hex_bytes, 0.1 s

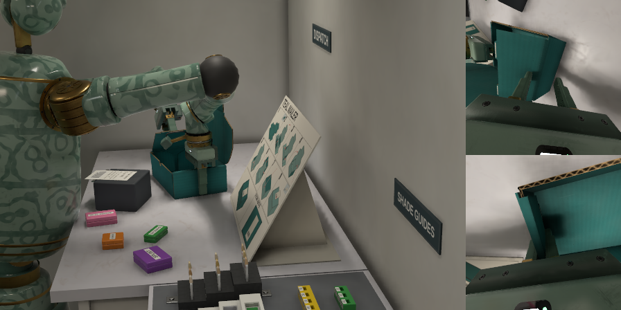R -103 592 1776, 1 100 0, -35 0 93, 9. L -192 523 2003, 22 77 -59, -28 63 72, 45. Base. Camera 610, -1 27 96, 100 3 0

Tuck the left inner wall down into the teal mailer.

800800800800800800F097FF7E786277F8037FD96A800800800
